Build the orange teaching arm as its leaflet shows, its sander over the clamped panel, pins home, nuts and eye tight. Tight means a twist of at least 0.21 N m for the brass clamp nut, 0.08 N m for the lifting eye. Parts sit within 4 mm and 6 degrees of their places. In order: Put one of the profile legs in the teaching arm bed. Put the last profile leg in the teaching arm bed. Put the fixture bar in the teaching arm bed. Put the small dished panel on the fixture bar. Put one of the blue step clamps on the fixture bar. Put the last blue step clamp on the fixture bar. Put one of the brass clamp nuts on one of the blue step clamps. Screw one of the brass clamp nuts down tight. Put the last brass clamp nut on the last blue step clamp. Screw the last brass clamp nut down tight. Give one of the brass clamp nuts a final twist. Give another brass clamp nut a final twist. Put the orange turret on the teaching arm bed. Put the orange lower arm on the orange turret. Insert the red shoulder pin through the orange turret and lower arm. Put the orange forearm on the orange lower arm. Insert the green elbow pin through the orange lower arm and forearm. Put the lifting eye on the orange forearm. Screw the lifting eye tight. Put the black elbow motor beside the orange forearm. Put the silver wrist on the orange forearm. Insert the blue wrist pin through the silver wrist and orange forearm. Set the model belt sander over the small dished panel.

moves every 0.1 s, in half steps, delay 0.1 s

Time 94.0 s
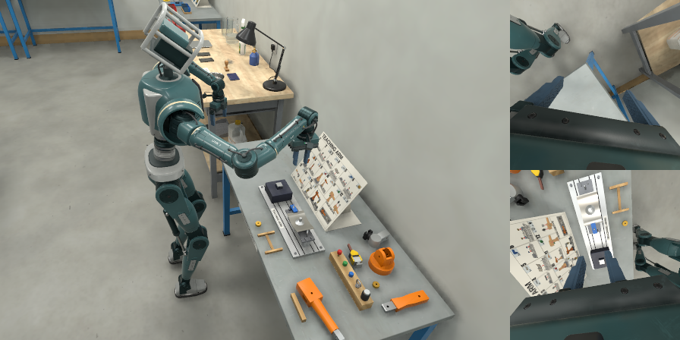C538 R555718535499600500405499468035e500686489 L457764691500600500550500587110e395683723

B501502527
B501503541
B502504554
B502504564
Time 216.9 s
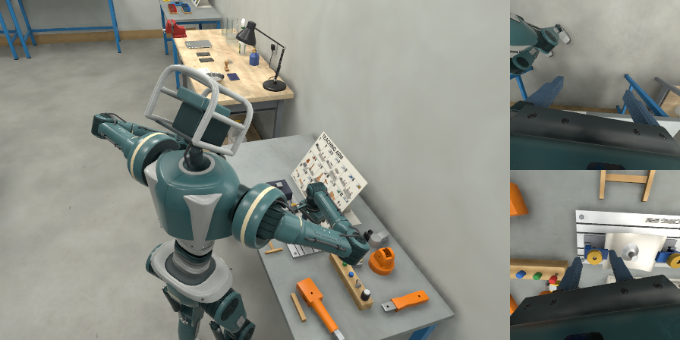C538 R567778497499600498444501583049e584715425 L433764551500600500484500599110e364683536

hold
R500500500500502500500
R501500499500502500460
R501500499500500500460
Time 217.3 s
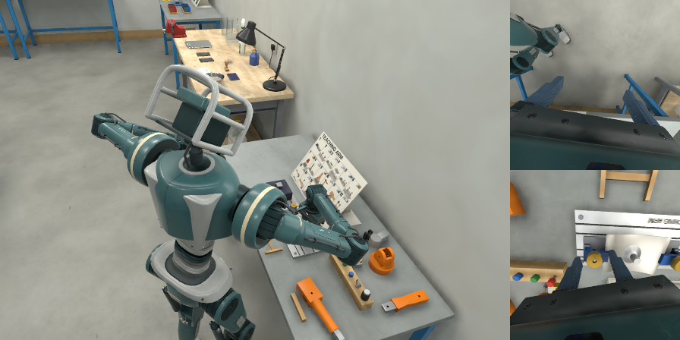C538 R567779497499600499444501583049e584715425 L433764551500600500484500599110e364683536

R500500500500500500460
R500500500500500500464
hold
hold
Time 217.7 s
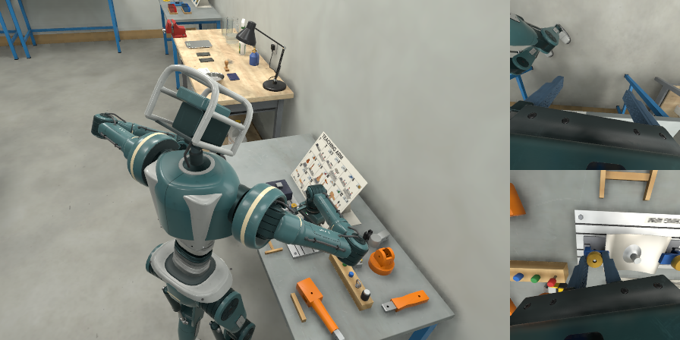C538 R567779497499600499444501583026e584715425 L433764551500600500484500599110e364683536

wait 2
R500500500500514500500
R500500500500528500500
R500500500500536500500
R500500500500534500500
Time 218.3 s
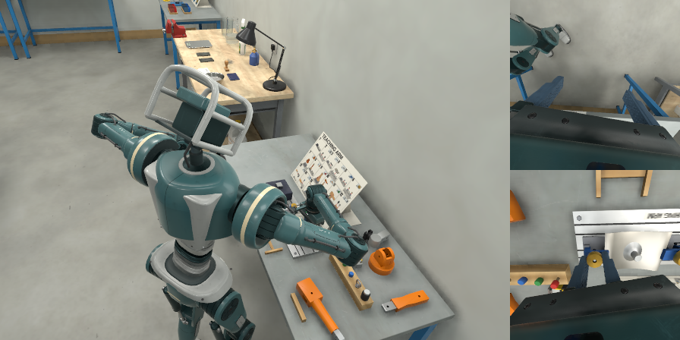C538 R567779497499600499453501588025e584716425 L433764551500600500484500599110e364683536

R500500500500522500500
R500500500500510500500
hold
hold
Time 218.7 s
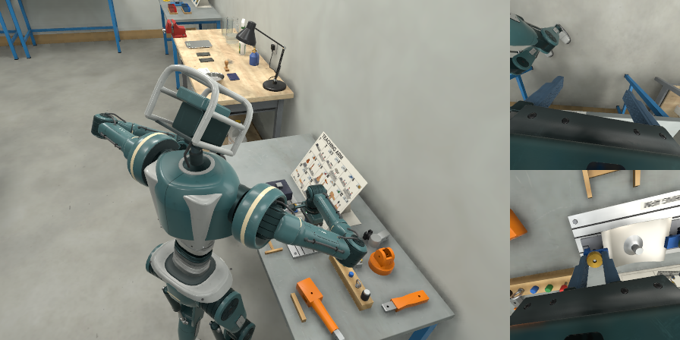C538 R567779497499600499467501594025e583717425 L433764551500600500484500599110e364683536

R500500500500510500500
R500500500500520500500
R500500500500524500500
R500500500500524500500
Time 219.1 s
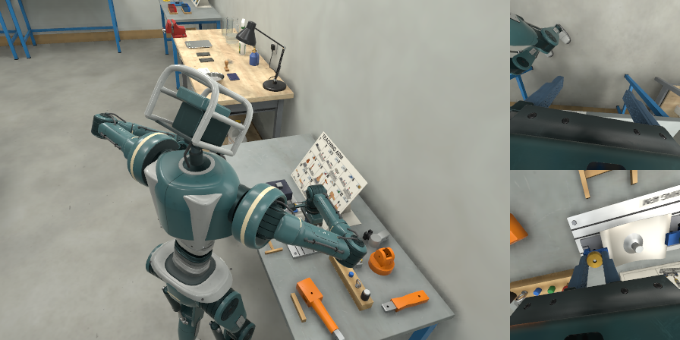C538 R567780497499600499473501596025e583717424 L433764551500600500484500599110e364683536

R500500500500516500500
hold
hold
R499500501500510500500
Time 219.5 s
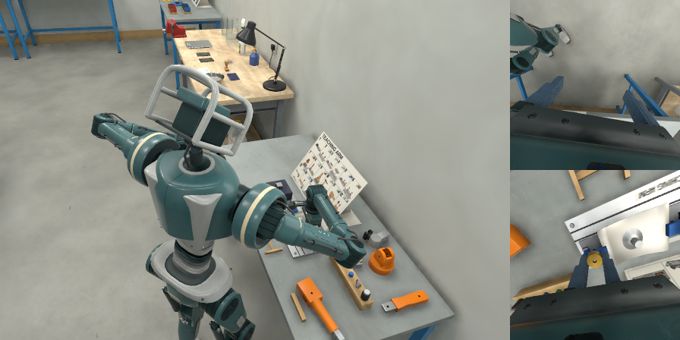C538 R567780497499600499483501599025e583718424 L433764551500600500484500599110e364683536

R499500501500520500500
R499500501500524500500
R499500501500522500500
R500500503500514500500e501496501
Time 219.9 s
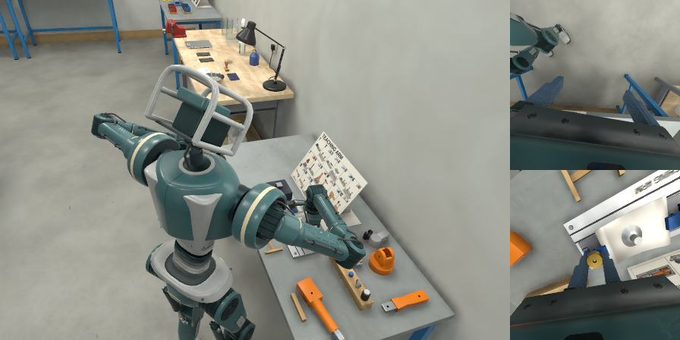C538 R567780497499600498493501600025e582718424 L433764551500600500484500599110e364683536

hold
hold
hold
R500500503500510500500
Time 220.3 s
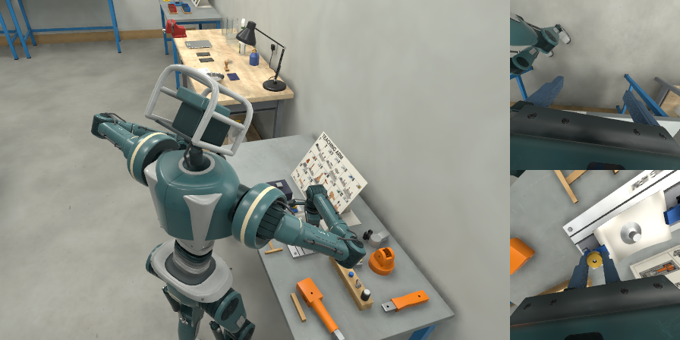C538 R567780497499600498499502600025e582718424 L433764551500600500484500599110e364683536

R500500503500518500500
R500500503500520500500
R500500503500520500500
hold
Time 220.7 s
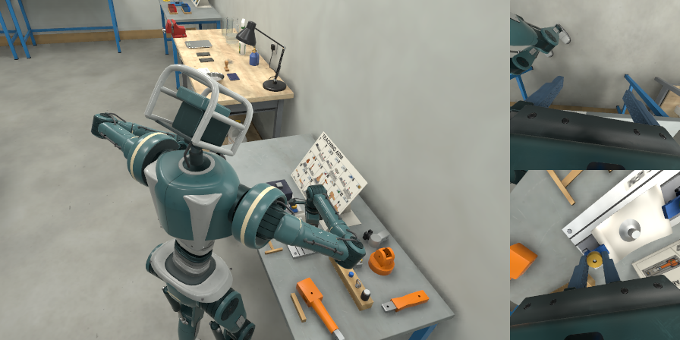C538 R567780497499600498509502600025e582718424 L433764551500600500484500599110e364683536

hold
hold
R500500503500510500500
R500500503500516500500
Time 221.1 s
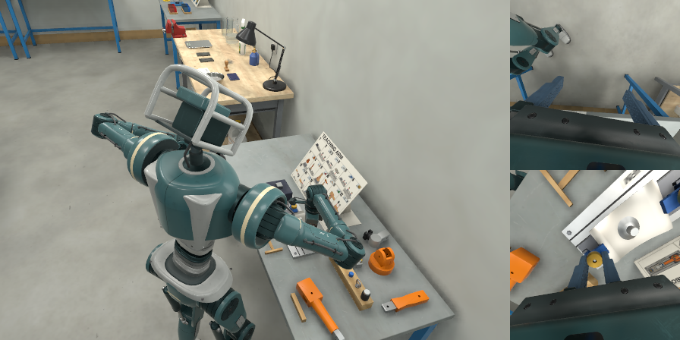C538 R567780497499600498513502599025e582718424 L433764551500600500484500599110e364683536

R500500503500518500500
R500500503501518499500
hold
R500500503500506500500
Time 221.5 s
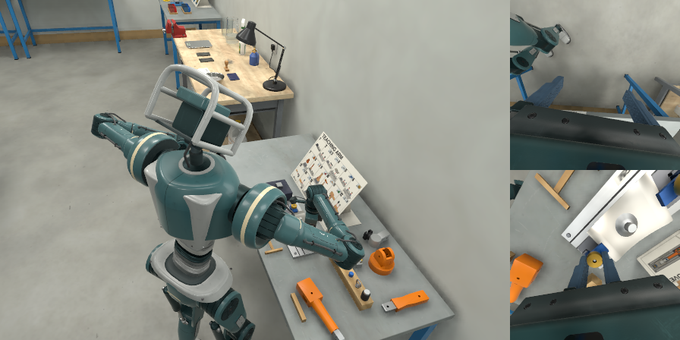C538 R567780497499600498523502597025e582719424 L433764551500600500484500599110e364683536

hold
hold
R500500503500518500500
R500500503500532500500
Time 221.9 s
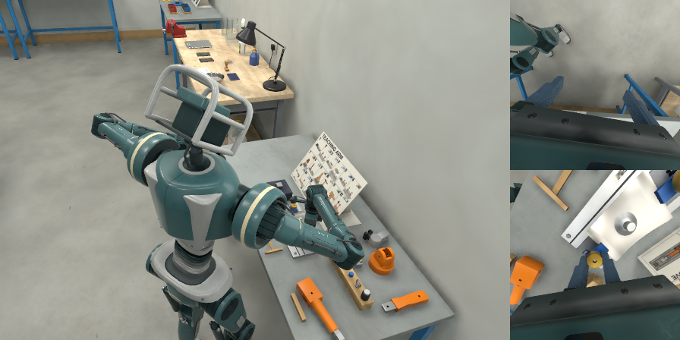C538 R567780497500600498526502597025e582719424 L433764551500600500484500599110e364683536

R500500503500540500500
R500500503500540500500
R500500503500540500500
R500500503501542499500
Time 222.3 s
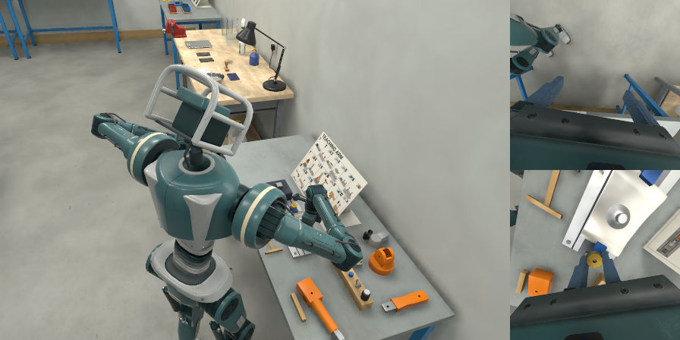C538 R567780497499600498550502587025e581721424 L433764551500600500484500599110e364683536

R501500504501542499500
R501500504503540500500e499502501
R501500504501526501500
hold
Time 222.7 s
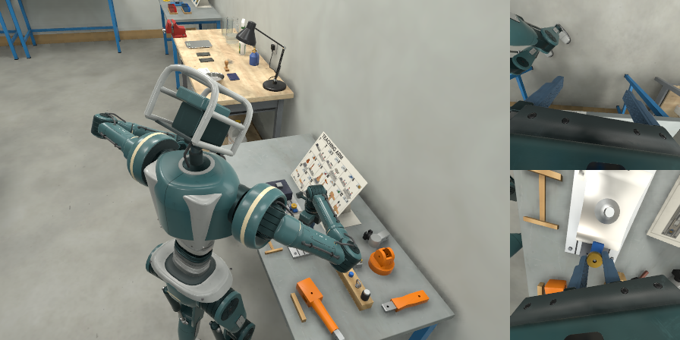C538 R567780496499600498570502571025e580722423 L433764551500600500484500599110e364683536

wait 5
R500500500500500500500
hold
hold
hold
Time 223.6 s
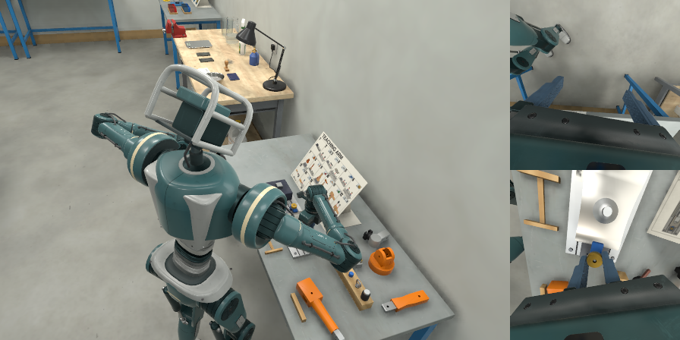C538 R567780496499600498572502570025e580722423 L433764551500600500484500599110e364683536

R500500503500500500518
R501498504
R501490504
R500478500
R500466497
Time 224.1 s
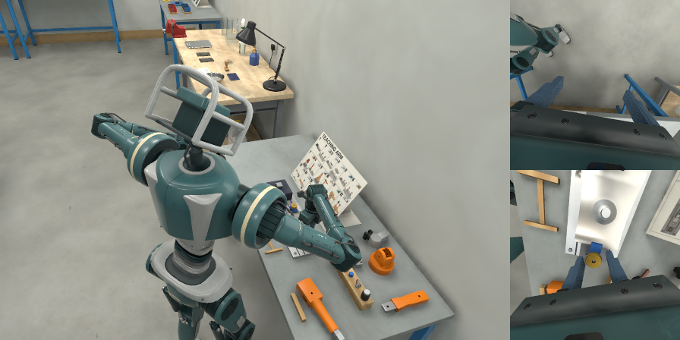C538 R567778497499600498572502570043e580721424 L433764551500600500484500599110e364683536

R500458497
R501462499
R500474500500498500500
R500488500
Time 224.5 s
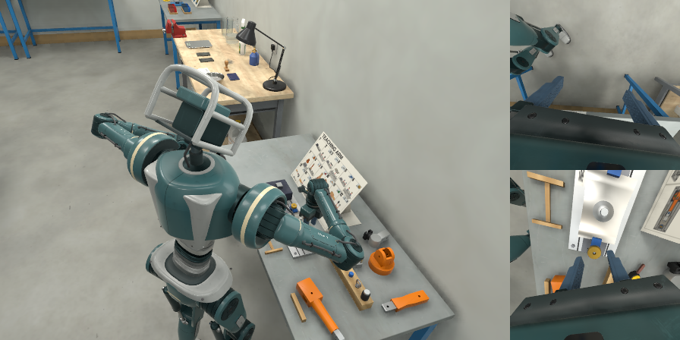C538 R567771497499600498572502570043e581719424 L433764551500600500484500599110e364683536

hold
hold
hold
B499499504
B496497517
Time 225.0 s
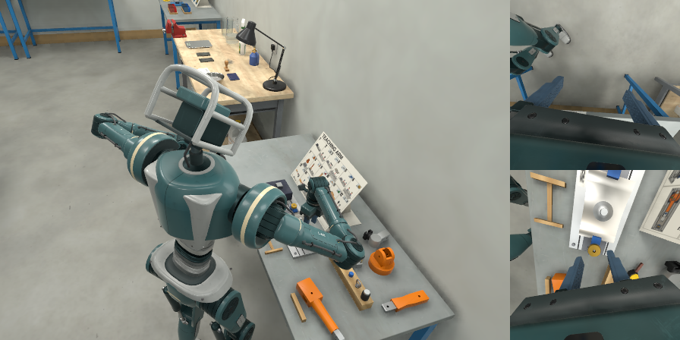C538 R567769497499600498571502570043e582719424 L433764551500600500484500599110e364683536

B493494536
B490491552
B488489563
B487488565
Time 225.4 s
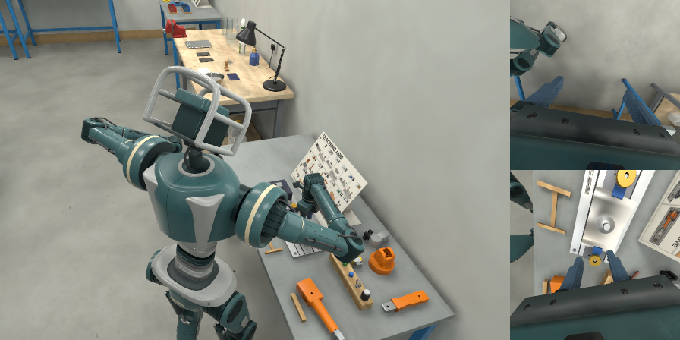C538 R562770503499600498564502577043e583719432 L423764545500600500475500597110e356683524

B488489563
B490490554
R500500500 B493493539
B496497519
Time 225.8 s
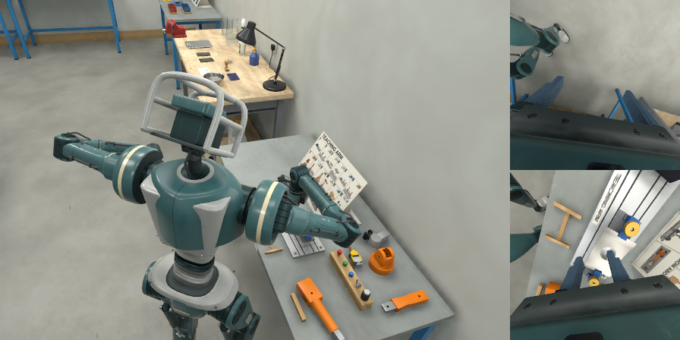C538 R551769513500600498549502587043e584719447 L407764529500600501458500591110e344683497

hold
hold
hold
hold
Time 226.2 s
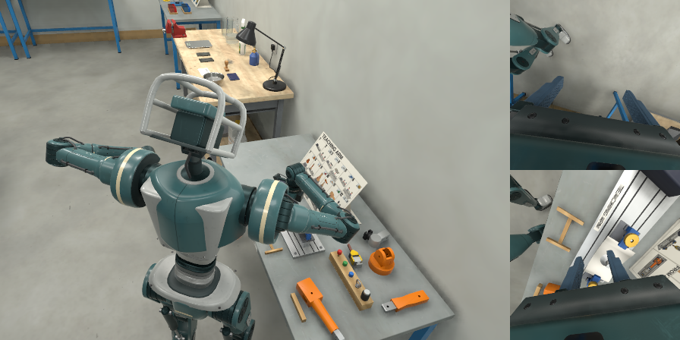C538 R548769515500600498547502588043e584719450 L404764526500600500455500589110e343683491

hold
R514496495500500500533
R533490488499502499500
R559484480496508498500
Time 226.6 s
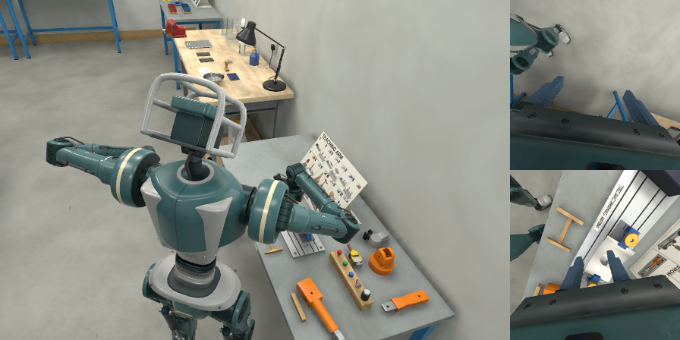C538 R549769515500600498547502588047e584719449 L404764526500600500455500589110e343683492

R580478474493514498500
R600474466490520495500
R613472459487526493500
R619474457486530491500
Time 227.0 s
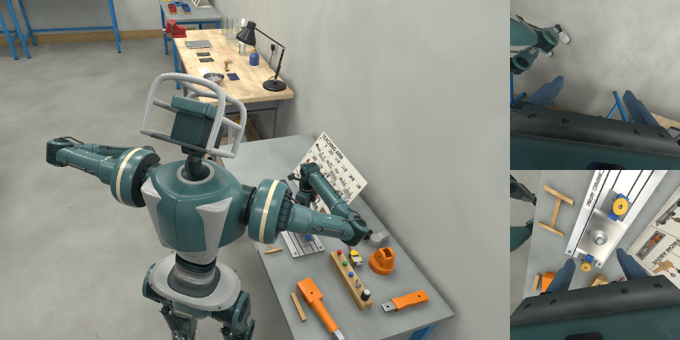C538 R565765509501600493555505584076e590713442 L404764526500600500455500589110e343683492

R619480457486530491500
R620488458485528490500e518466475
R620494458486528488500
R620502458486528488500
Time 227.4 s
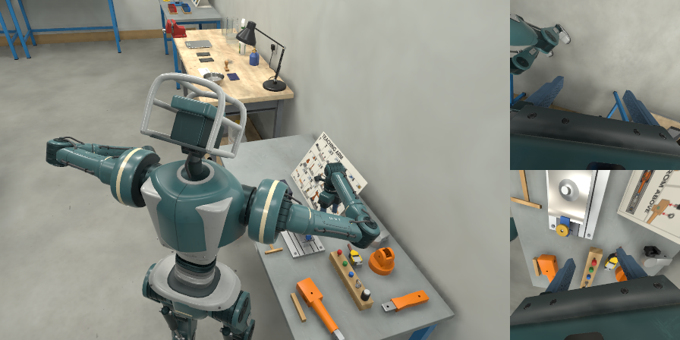C538 R590761500505598482571509569076e594706435 L404764526500600500455500589110e343683492

R620512458488528487500
R617524458488528487500
R616532460488528484500
R613540459488528484500
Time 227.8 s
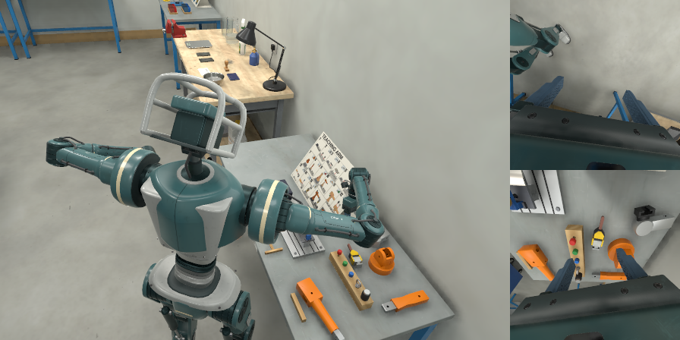C538 R615763492508596472585508552076e595704434 L404764526500600500455500589110e343683492

R609544461489526483500
R594546463492520486500
R576544467493514490500
R550540475
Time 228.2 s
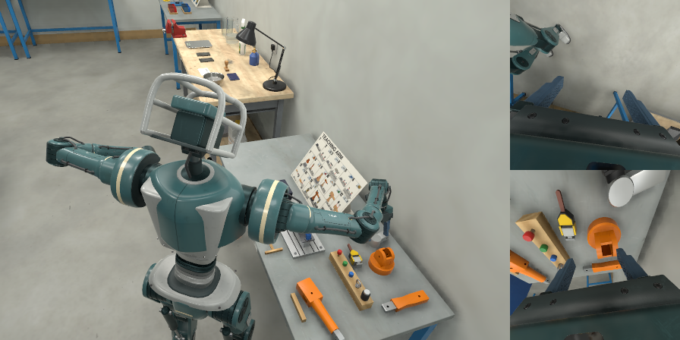C538 R639773482512592462594502534076e593707442 L404764526500600500455500589110e343683492

R527532485
R511518495
hold
hold
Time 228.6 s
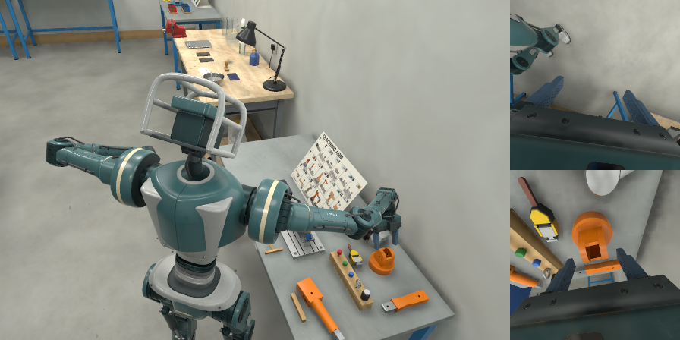C538 R644778479512591460595501532076e591708445 L404764526500600500455500589110e343683492

hold
hold
R500514494
R500530489500502500500
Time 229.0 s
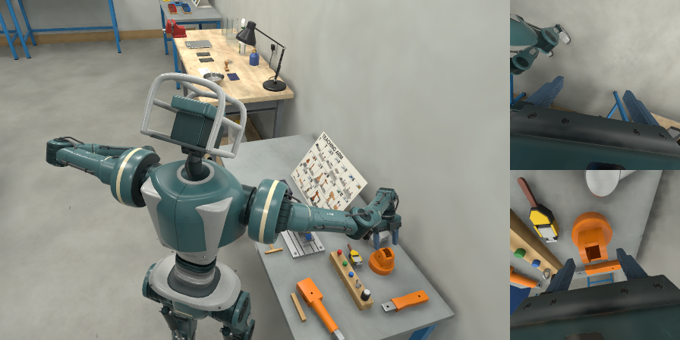C538 R644778479513591461595501532076e591708445 L404764526500600500455500589110e343683492

R500542483
R503544483
R505536485
R505526490
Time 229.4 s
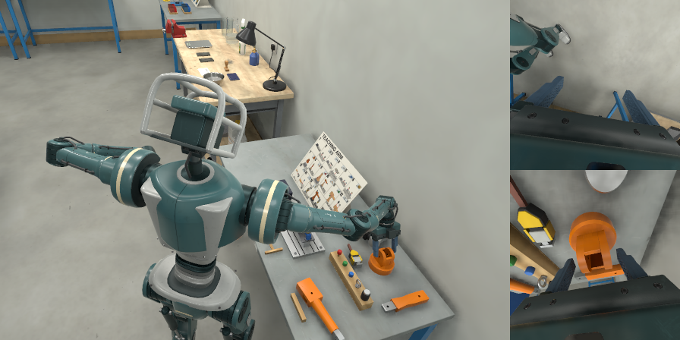C538 R645787476512591460595501531076e590711446 L404764526500600500455500589110e343683492

hold
hold
hold
R500500500499500499460
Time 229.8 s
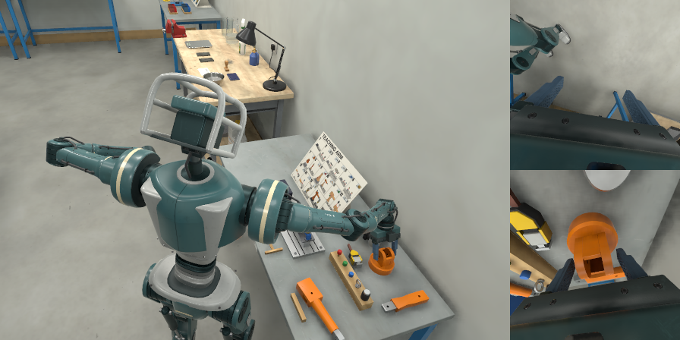C538 R645789475512591461595501532076e589712447 L404764526500600500455500589110e343683492

R500500500499500499460
R500500500500500500460
R500500500500500500460
R500500500500500500460
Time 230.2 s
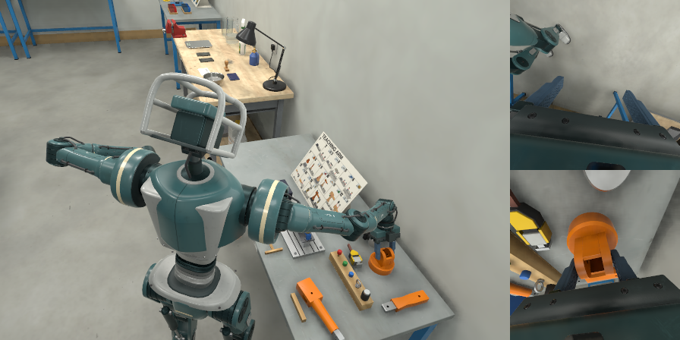C538 R645789475513591460595500532052e589712447 L404764526500600500455500589110e343683492

R500500500500500500490
R500500500500500500490
R500500500500500500490
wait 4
R499484501
R497466503e516478474
R490434507501494501500e527466456
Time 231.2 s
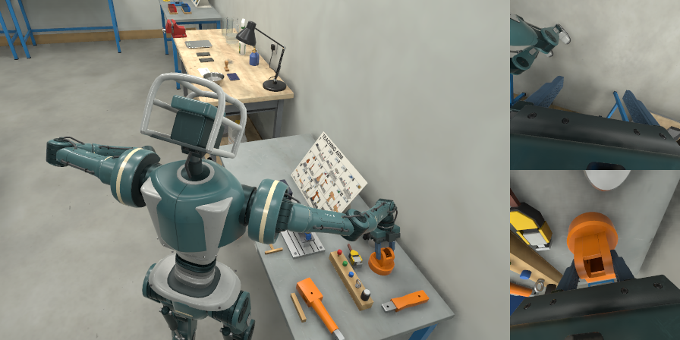C538 R645788475512591460595501532052e589712446 L404764526500600500455500589110e343683492

R476406512503486506500
R455402526505468514500
R438412534506454521500
R424430542508444526500
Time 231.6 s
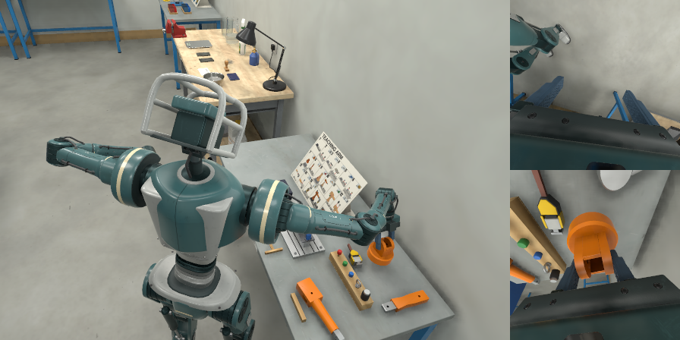C538 R640773477512592464591505542052e595705436 L404764526500600500455500589110e343683492

R421442544509440524500
R417456546511438523500
R415462547511440520500
R412468550511438520500
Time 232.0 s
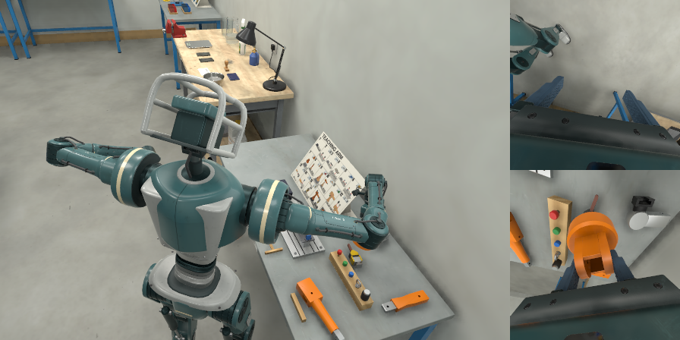C538 R624762486509596474563514576052e597700429 L404764526500600500455500589110e343683492

R414468548512438519500
R415470550512438516500
R415470553514438515500e500498514
R415474556514438512500
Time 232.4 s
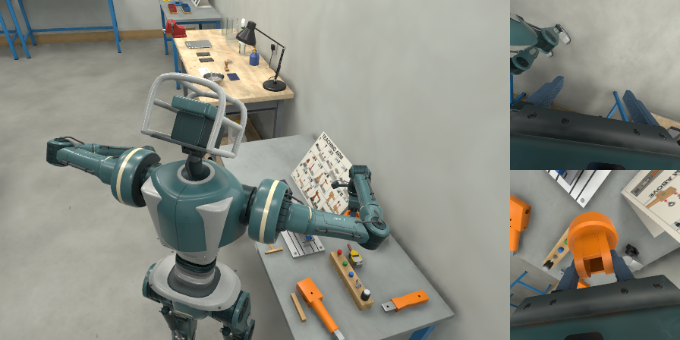C538 R607757496505599486522513597052e597700429 L404764526500600500455500589110e343683492

R418476558515436510500
R419480563514436509500
R420480567515438508500
R424486569515438505500
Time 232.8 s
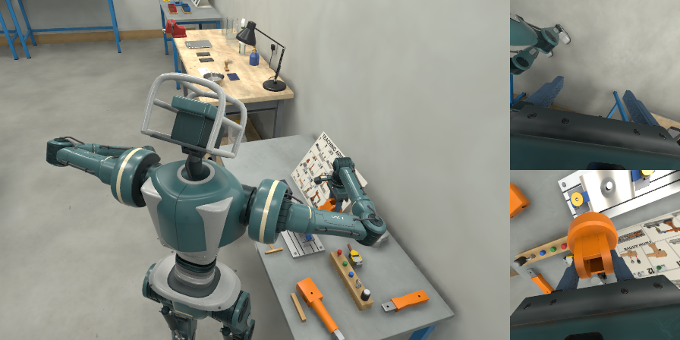C538 R589753508501600498475503597052e596702435 L404764526500600500455500589110e343683492

R430488572517438503500
R431492576518436502500
R434496579518438499500
R438500580517438498500
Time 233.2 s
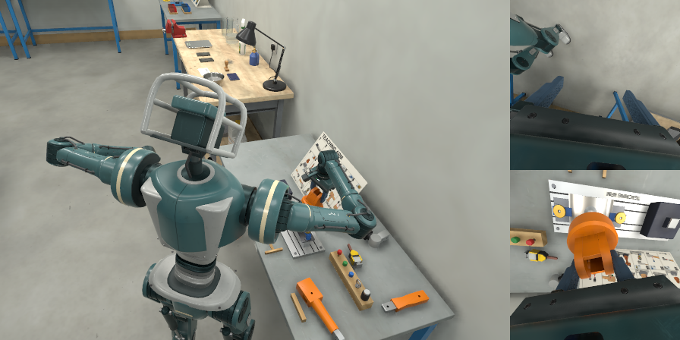C538 R574752523497600510435491576052e592706445 L404764526500600500455500589110e343683492

R442500582519438496500e473508559
R447502583520438495500e472506554
R448504585520440492500e469506554
R448506585521440491500e464506556
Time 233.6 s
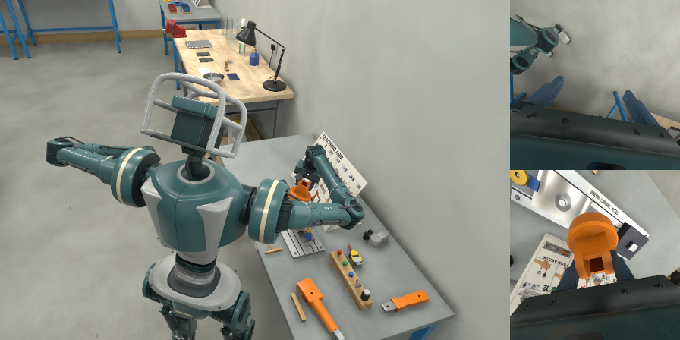C538 R562754541493598521408486537052e586709457 L404764526500600500455500589110e343683492

R447506586522440488500e462504555
R446508589523442487500e457502557
R445510590524444485500e450504558
R449516583519456488500e446500559
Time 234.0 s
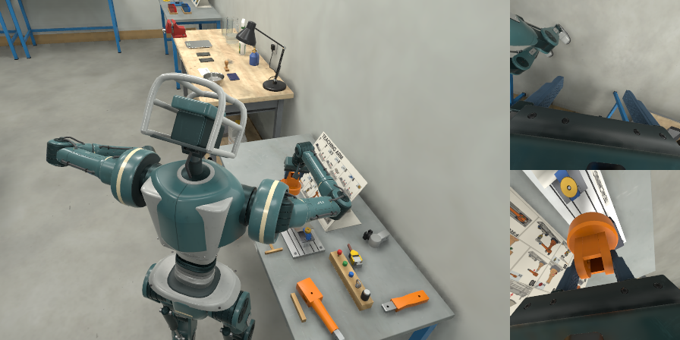C538 R551757559489594532401491493052e578710469 L404764526500600500455500589110e343683492

R457520574512472492500e442500555
R470522550507486496500e455502540
R484518526e474502522
R495508510
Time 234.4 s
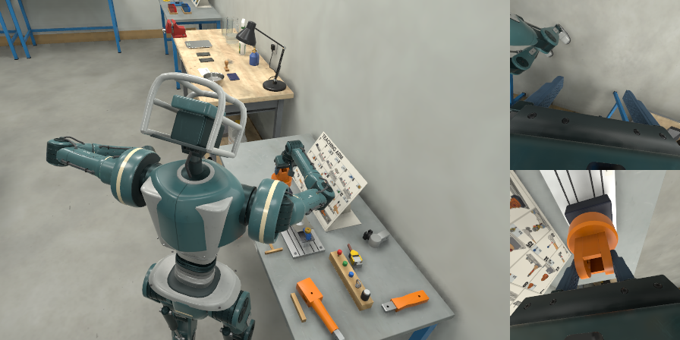C538 R542764575487592538405499469052e565711481 L404764527500600500455500589110e343683492

R499498501
hold
hold
hold
hold
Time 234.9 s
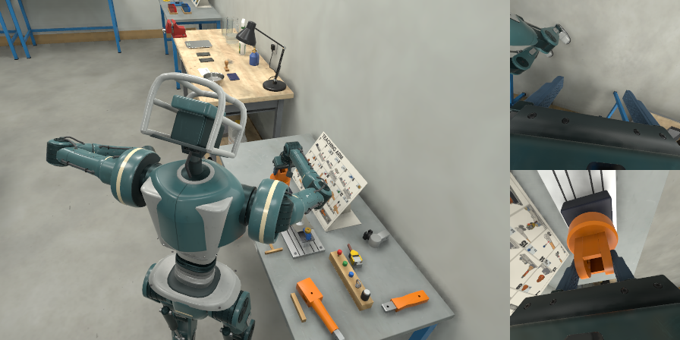C538 R541765576487591538405499469052e565711481 L404764526500600500455500589110e343683492

hold
hold
hold
R500492497
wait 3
R499494501
R497498503
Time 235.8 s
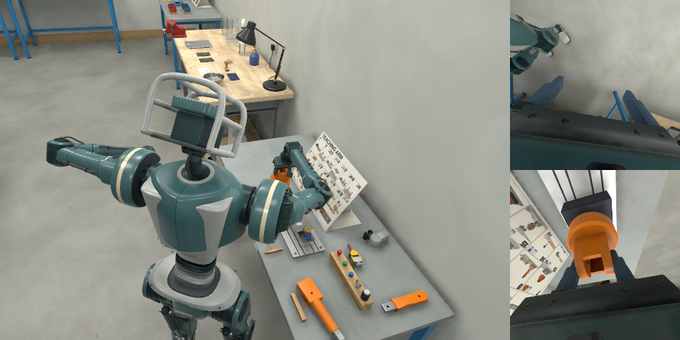C538 R541765576487591538405499469052e565711481 L404764526500600500455500589110e343683492

R497502503501498499500
R499506501
R500506500500500500500
R500504497
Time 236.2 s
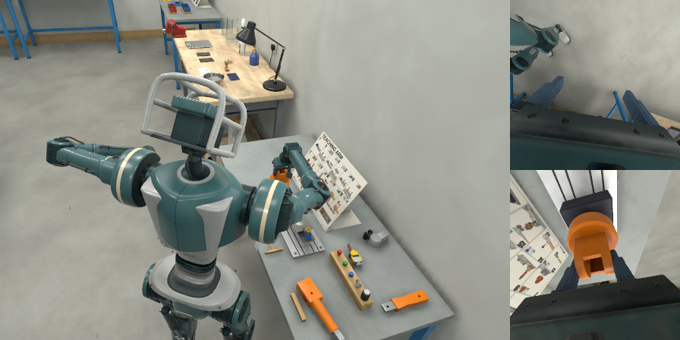C538 R541767576487591538405500469052e563712482 L404764526500600500455500589110e343683492

R500504497
R499504499
R499506499
R499506499
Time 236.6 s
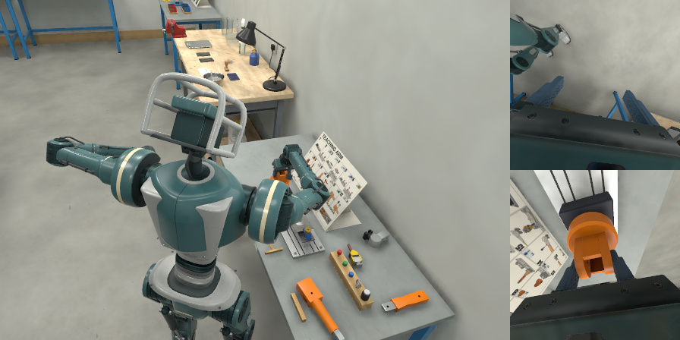C538 R541769576487592538405499469052e563713482 L404764526500600500455500589110e343683492

R501506499
R500504500
R499506499
R499504499
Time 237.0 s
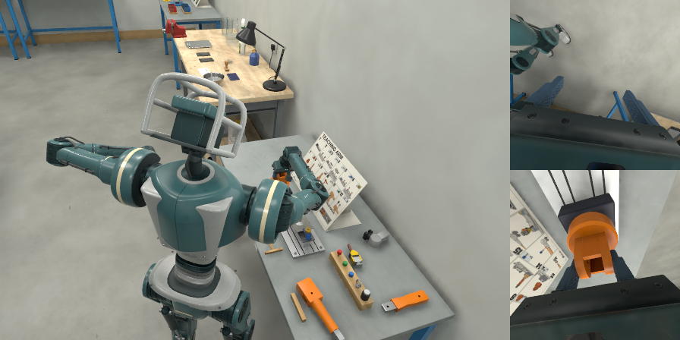C538 R541771576487592538405499469052e562713482 L404764526500600500455500589110e343683492

R501502499
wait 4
R501496499
hold
hold
R500502500500500500518
